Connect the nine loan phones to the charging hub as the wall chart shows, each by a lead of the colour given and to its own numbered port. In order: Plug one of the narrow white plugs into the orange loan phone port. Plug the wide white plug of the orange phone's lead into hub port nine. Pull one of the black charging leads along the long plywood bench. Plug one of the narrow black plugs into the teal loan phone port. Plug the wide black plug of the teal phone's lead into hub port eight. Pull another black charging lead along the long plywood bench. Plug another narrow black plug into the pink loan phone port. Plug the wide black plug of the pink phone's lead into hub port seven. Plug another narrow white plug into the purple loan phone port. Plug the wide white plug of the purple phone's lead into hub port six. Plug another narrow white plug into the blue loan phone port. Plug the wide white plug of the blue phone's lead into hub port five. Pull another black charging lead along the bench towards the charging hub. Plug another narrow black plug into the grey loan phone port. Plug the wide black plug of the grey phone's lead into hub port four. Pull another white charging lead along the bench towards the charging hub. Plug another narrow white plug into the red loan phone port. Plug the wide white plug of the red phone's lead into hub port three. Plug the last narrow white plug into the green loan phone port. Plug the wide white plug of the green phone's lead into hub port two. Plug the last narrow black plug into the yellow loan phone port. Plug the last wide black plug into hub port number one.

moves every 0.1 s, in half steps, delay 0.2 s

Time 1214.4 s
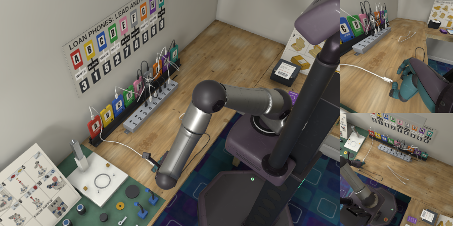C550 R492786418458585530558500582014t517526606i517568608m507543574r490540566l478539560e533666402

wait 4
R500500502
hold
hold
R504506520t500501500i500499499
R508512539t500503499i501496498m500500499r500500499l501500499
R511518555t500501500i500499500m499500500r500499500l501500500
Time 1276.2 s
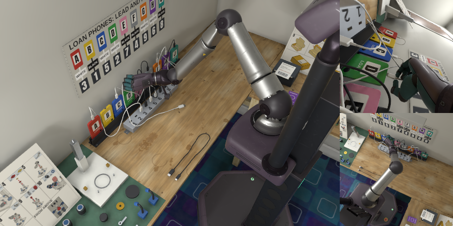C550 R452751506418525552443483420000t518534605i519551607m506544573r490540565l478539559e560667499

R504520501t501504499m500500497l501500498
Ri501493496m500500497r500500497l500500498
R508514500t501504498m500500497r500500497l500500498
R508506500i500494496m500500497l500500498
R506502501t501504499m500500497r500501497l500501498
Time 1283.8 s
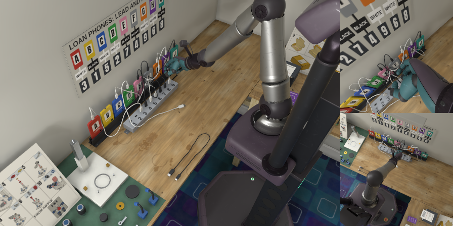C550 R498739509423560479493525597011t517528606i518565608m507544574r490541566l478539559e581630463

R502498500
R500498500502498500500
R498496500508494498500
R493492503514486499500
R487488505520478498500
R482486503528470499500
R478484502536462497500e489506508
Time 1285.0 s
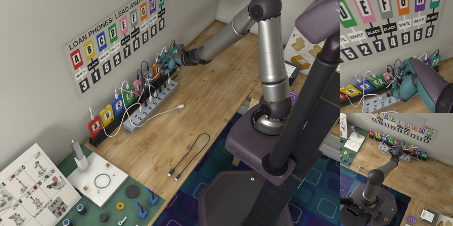C550 R492736509433570476460494592011t517528606i518565608m507544574r490541566l478539559e579632465

R482502469562420494500e479514516
R489510463564414494500e479514516
R502518459564410492500e479514516
R516528456561408490500e477516517
R528534456557406489500e476516515
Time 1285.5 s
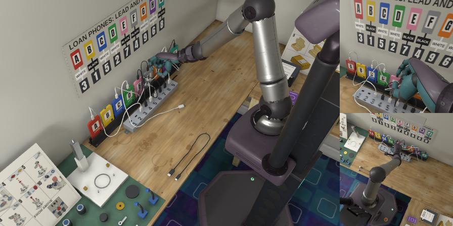C550 R488736504450584477419465548011t517528606i518565608m507544574r490541566l478539559e575634468

R543542459553404488500e476516515
R556546465548404487500e476518515
R570548472544406485500
R580548481538410485500
R585546488531414482500
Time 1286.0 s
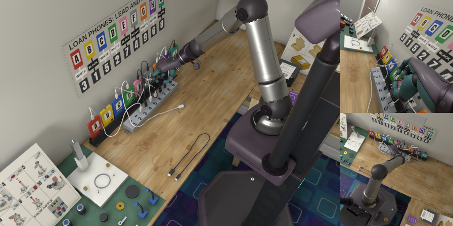C550 R495745496470594487409467474011t517528606i518565608m507544574r490541566l478539559e571637470

R589542495527420481500
R588536503523426479500
R585530508519434480500
R578522512513444481500
R568516513511452482500
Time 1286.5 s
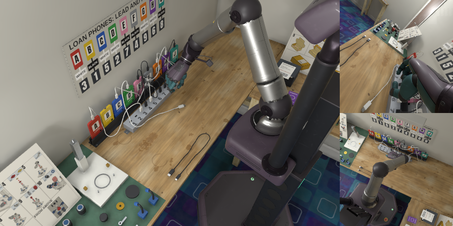C550 R513754495487599495438488423011t517528606i518565608m507544574r490541566l478539559e567640473

R556512514507462484500
R543508510506472489500
R528504509503482493500
R517500503501490496500
R508500500
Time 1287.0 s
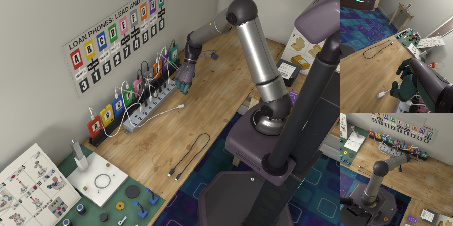C550 R525757497499600500462499407011t517528606i518565608m507544574r490541566l478539559e564642474

hold
hold
R491502508500500498500t500498500i500502500
R481510516499496496500
R472532524498476492500
R470554524498452492500
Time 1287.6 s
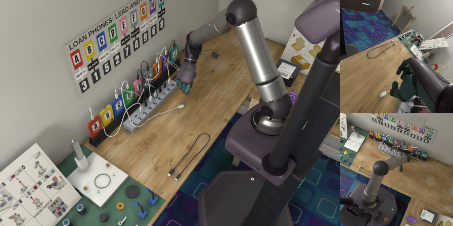C550 R526757498500600500465500406011t517528606i518566608m507544574r490541566l478539559e564642474

R472568522498430492500e411582525
R477572519499420494500e394590502
R481576516501416494500e383596476
R485580515501418494500e386600459
R488582512501434496500e400598456
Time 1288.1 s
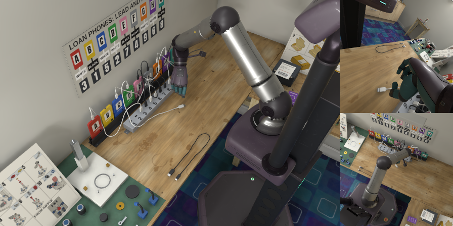C550 R520767503505600500497500400013t517527606i518567608m507544574r490541566l478539559e550655479

R494578509501454496500e419588461
R499556506502476498500e448562473
hold
R502510502
hold
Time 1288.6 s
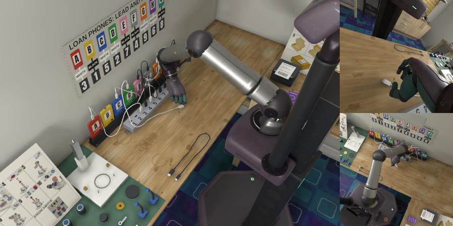C550 R518783505508600503539499408013t517527606i518567608m507544574r490541566l478539559e531673472

hold
hold
R507522503500506500500e492520502
R509544504500510500500e484538503
R511554504500510500500e483546505
R507546503e487538507
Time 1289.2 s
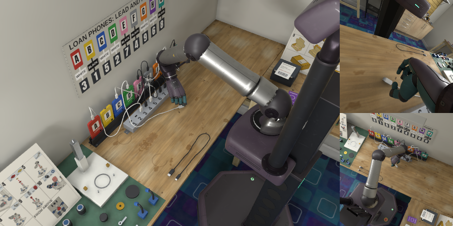C550 R518785505508600503540500408013t517527606i518567608m507544574r490541566l478539559e530675471

R504536501e491530506
R504530501
R502524502
R504518499
R502510500
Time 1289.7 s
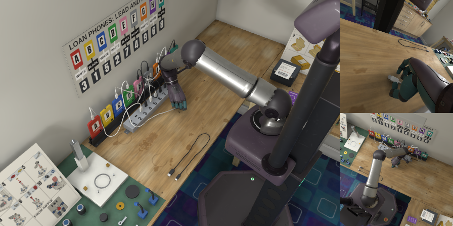C550 R519794506509600503535500406013t517527606i518567608m507544574r490541566l478539559e527682472

R502504500
hold
hold
Rt500505500i500495500
hold
Ri500495500
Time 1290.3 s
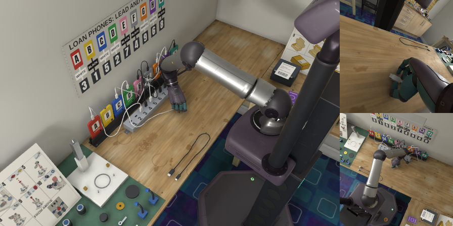C550 R519797506508600503535500406013t517527606i518567608m507544574r490541566l478539559e527684472

Ri500495500
Rt500501500i500495500
Rt500502500i501495500
Rt500500499i500499499
Rt501503498i501497498m500500498r500500498l500501498
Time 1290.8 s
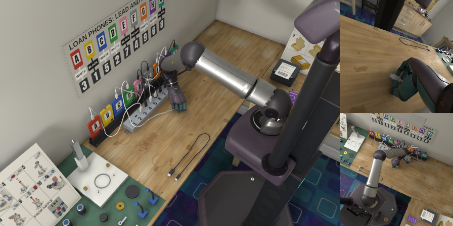C550 R519797506508600503535500406005t517531607i518560608m507544574r490541566l478539559e527684472

Rt501506496i501494496m500500497r500500497l501500497
Rm500500497l501501497
R502496500t500507497i501492496m500500497r500500497l501501497
R502494500m500500497r500500497
R502488500m500500497l500500498
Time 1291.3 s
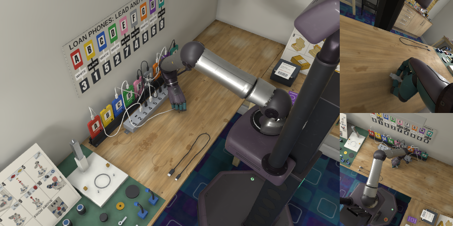C550 R519797506508600503535500407004t518533606i518560607m507544571r490541563l479540556e527684473

R502482500m500500497r500500497l500500498
R502480500
Rm500500497r500501497l500501498
hold
Rm500500497l500501498
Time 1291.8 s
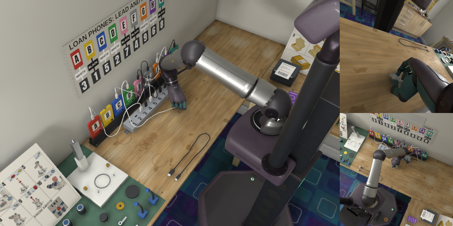C550 R519794506508600503535500407004t518533606i518560608m507544567r490541559l479540553e527682472

Rr499501499
hold
R506498497500502500500m500501499r499501499
R512490479500510500500
R524482455500520500500
R535482428500530502500
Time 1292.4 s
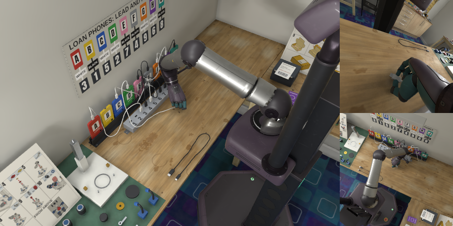C550 R519794506509600503535500406004t518533606i518560608m507545563r490542556l478541551e527682472

R543490408500538502500
R545500406500538500500
R540506413500536500500
R532514433500528500500
R524520453500520500500
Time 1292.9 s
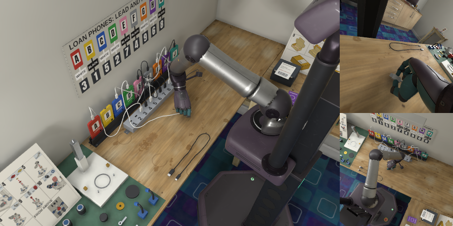C550 R526792491509600502514500401004t518533606i518560608m507545563r490542556l478541551e529672466

R515522473
R508518488
R505510495
R504504499498500500500
hold
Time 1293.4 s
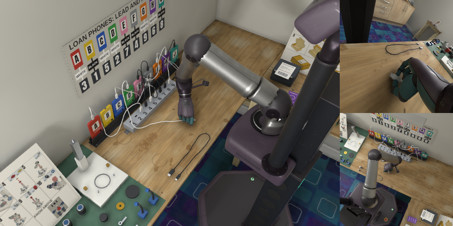C550 R530796483509600501503501400004t518533606i518560608m507545563r490542556l478541551e529670464

hold
hold
Rt500503499i501495498
Rt500500499i500499500
Rt500498500i500502500
Rt500495502i499504500
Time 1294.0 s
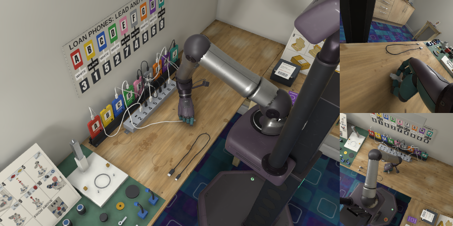C550 R530796483509600500503500400004t518533606i518560608m507545563r490542556l478541551e529671465

Rt499493501i499508499m500499503r500499502l500499501
Rm500499506r501497503l501497503
Rt499498499i499504500r500499506l501498505
Rm500500506r500499504
Ri500499500m500500505r500500503l500500502
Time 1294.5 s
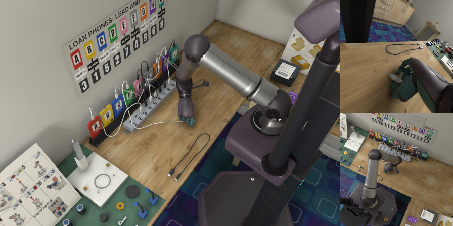C550 R530796483509600500503500400015t517526607i517568607m507544567r490540559l479539553e529671465

R502498500i500499500m500500504r500500502l500501503
R502496500r500500502
R502494500m500500501r500500502l500500503
R496490499501500494500r500500502
R485484499502500479500r500500502
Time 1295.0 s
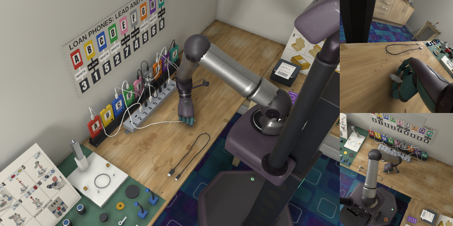C550 R530796483509600500503500400014t517526606i517567608m507544573r490540564l478540558e529671465

R473476499503498463500
R467468500502498449500
R463462499501498443500
R463458499503498440500
R471466499503498451500
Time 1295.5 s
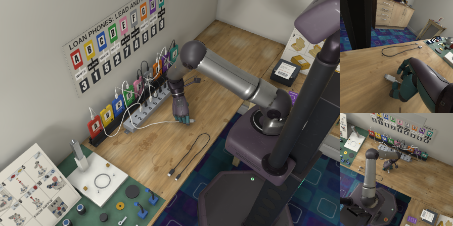C550 R526792482529596501503500400014t517526606i517567608m507544574r490540566l478539559e526674460

R484478499
R494490501501500485500
hold
R502498500
hold
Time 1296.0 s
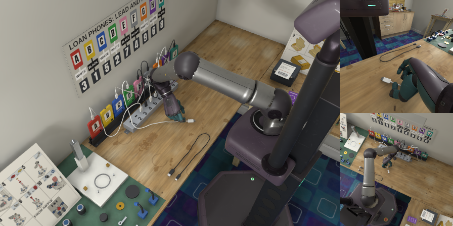C550 R522786482553585502504500400014t517526606i517567608m507544574r490540566l478539559e521682455

R506502499
R522516500
R541530500500502500500
R545538500
R535538501
R520534500
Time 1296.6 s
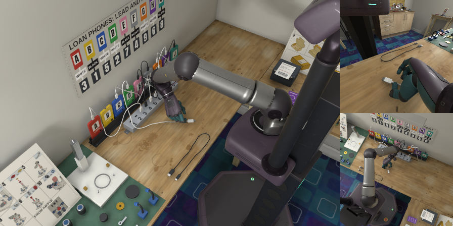C550 R525788482553585502504500400014t517526606i517567608m507544574r490540566l478539559e521683455

R510530500
R506524499
R502518500
hold
hold
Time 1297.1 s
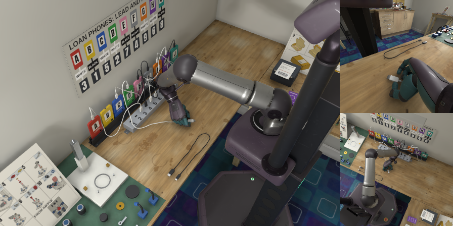C550 R529795482553585502503500400014t517526606i517567608m507544574r490540566l478539559e520687457

hold
Rt500505500i500495500
hold
hold
Ri501495500
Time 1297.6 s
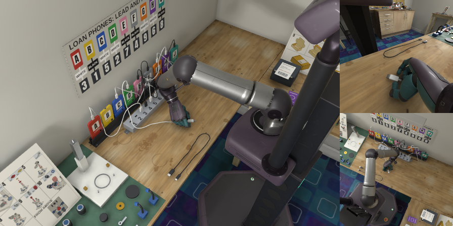C550 R529796482553585502503500400011t517528606i517565608m507544574r490540566l478539559e519688457

hold
Rt500502500i501495500
Rt500501500i499500500
Rt500501499i500498499
Rt500504498i501496498m500500497r500500497l501500497
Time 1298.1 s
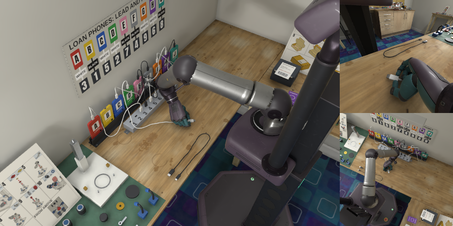C550 R529797482553585502503500400005t518531606i519560608m507544574r490540566l478539559e519688457

Rt500506497i501493497
Rm500500497r500500497
R504496499t500507498i501492497m500500497r500500497l501501497
R502490500t500507497m500500497
R504480499m500500497r500500497
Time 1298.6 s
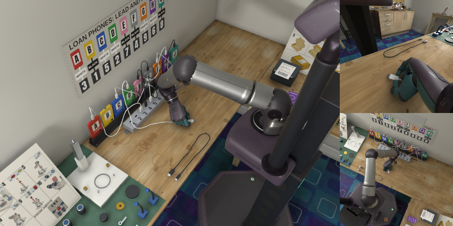C550 R529797482553585502503500400004t518533606i518560607m507544570r490540563l479539557e519688457

R504472499t500504498i501494497m500500497r500501497l500500498e508474500
R502462500t500502499i501496498m500500497l500500498e510468498
R502458500l500501498
R502468502m500501499r500501499l500501499
R502480502r499502499
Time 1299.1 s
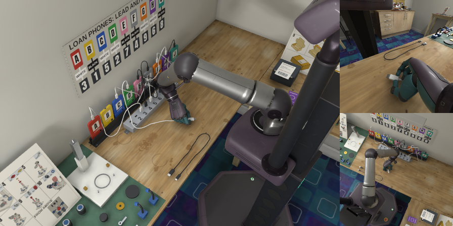C550 R529792482553585502503500400004t518533606i518559608m507544566r490541558l479540553e520685457

hold
hold
R502498500
hold
R498488498500500510500
R487468498499500525500
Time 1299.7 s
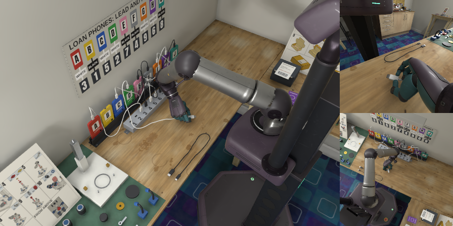C550 R529789482553585502503500400004t518533606i518559608m507545565r490542557l479541552e521682456

R475454499500500545500
R467452496501500561500
R460458495502500573500
R456464496503498577500
R453470497503498579500t500503498i501495497
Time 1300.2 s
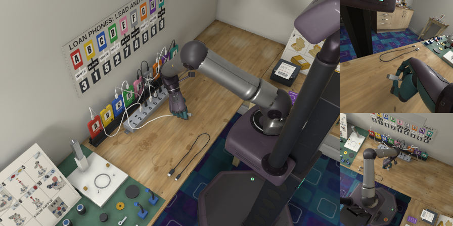C550 R524783482531595502503501400004t518533606i518559608m507545565r490542557l479541552e526671456

R449472498503496581500t500502499m500500499
R447476498505498580500
R444478496507502580500t500503498
R440480495509508580500t500504498i501494497r500500499
R436480496509514578500t500505497i501493496m500500499r500501499l500501499
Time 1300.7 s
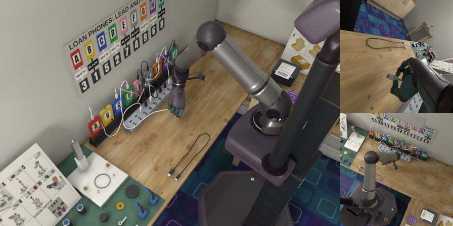C550 R511777481475597504503505400004t518533606i519559608m507545564r490542557l479541552e539655460

R432482497513518577500i501492496
R426484496514524575500t500506497
R414488496519530568500r500500499
R400490497523540557500
R385496498524548540500
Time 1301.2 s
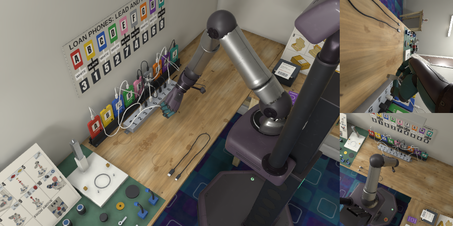C550 R495773481431570517487511401004t518533606i518559608m507545563r490543556l478542551e548650469

R380502499522556520500
R386512500515552505500
R398522501510542500500
R421532503506528499500
R442534507
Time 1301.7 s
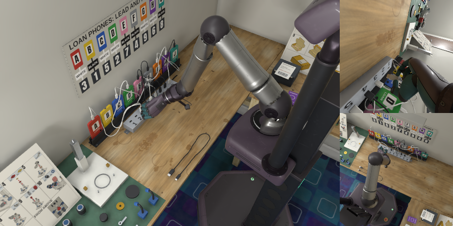C550 R471773482430550550453520414004t518533606i518559608m507545563r490543556l478542551e543654467

R463530507
R481518506500502500500
Rt500504498i501494497m500500499
Rt500502499i501496498
Rm500500501r500500501
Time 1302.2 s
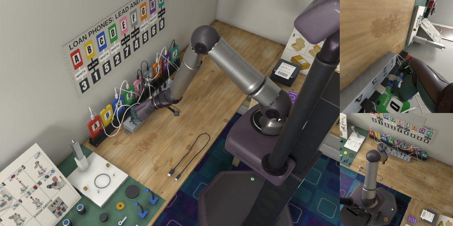C550 R462778484435550557445522419004t518533606i518559608m507545563r490543556l478542551e535661463

Rl501499501
Rm500500502
R502502500504500499500
R504504499508500498500
R504506499
R504506497
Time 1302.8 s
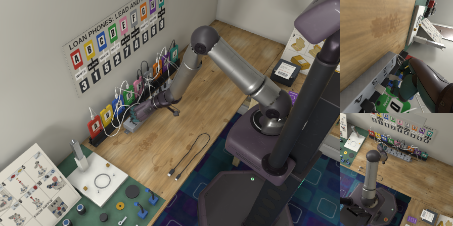C550 R461779484435550557446522419004t518533607i518559608m507545564r490543557l479541552e535661463

R502504500500500502500
R502504500498500502500
R502500500493500505500
R502500500489500508500
R505498503484500511500
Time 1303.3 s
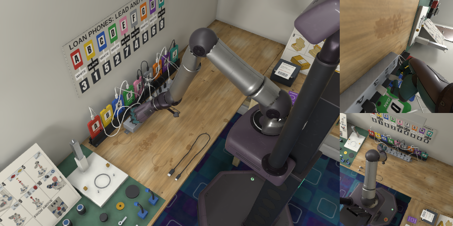C550 R461780484435548559446524420004t518533607i518559608m507545564r490543557l479541552e533662462

R505498503482500514500
R507500505482500514500
R507500505482500514500
R505502505484500511500
R505504505486500511500i501495497r500499501l500500501
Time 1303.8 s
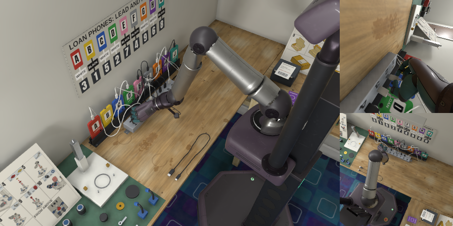C550 R462780484431549553444511418004t518533607i518559608m507545564r490543557l479541552e534665468

R505504507487500509500t500503498i501494497
Rt501504498i501493496m500500499r500500499l500500499
R505502503495500505500r500501498
Rt501507497i502492496l500501499
Ri502491496m500500499
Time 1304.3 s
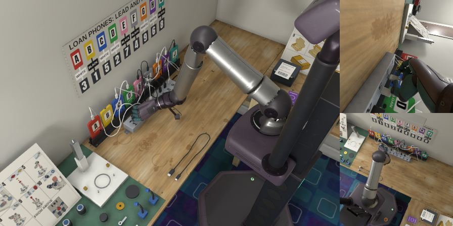C550 R462781485428549549444500417004t517533606i518559608m507545564r490542558l478541552e535667473

hold
hold
R502502502t502513493i502486492m500500501
Rt503520489i504480487
R502504502500502500500t503521488i504479486
R502506502500506500500m500500499
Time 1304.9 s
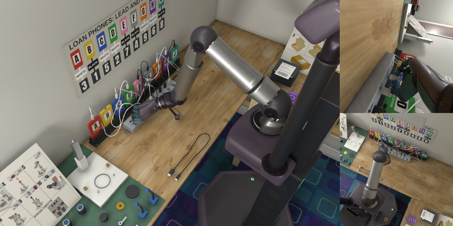C550 R462781485428549549444499417004t517533606i519559608m507545563r490543556l478542551e535668473

R502508502500512500500
R502508502500516500500t504521487
R503510504
R505510503500504498500
R505508503502494498500
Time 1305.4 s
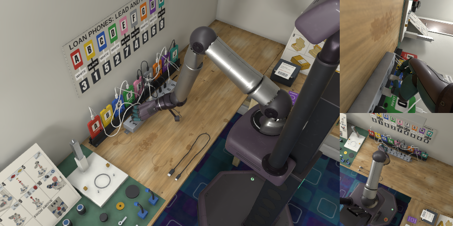C550 R462781485430549552440498420004t517533606i518559609m507545563r490543556l478542551e534668472

R507508503502486498500
hold
R505508503500492500500
hold
hold
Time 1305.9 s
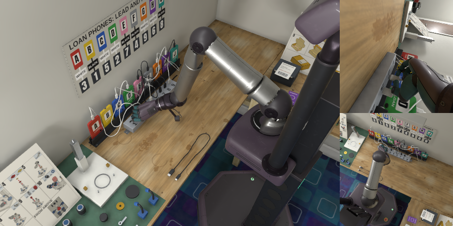C550 R463782485429549550442499419003t516534606i518560609m507545563r490543556l478542551e535669473

hold
hold
R502502502t503514492i503484490
R502500500500500500500t501504498i501495498
R502500500t500498500i500501500
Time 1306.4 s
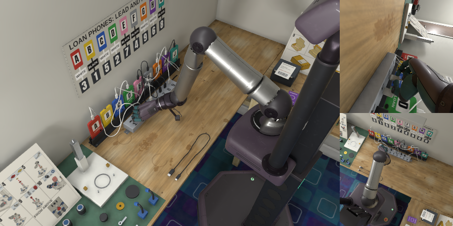C550 R463782485428549549443499418003t516534606i518560609m507545563r490543556l478542551e535669474

R502498500t500496500i499503500
R498490502t500494500i499507499m500500501r500500501
R493482503500504500500t500493501i498507499m500499505r500498504l500500503
R489478504500518502500t501493502i499504500m500499506r500499503l501498505
R489480504498536502500m499500506r500498506l501497504
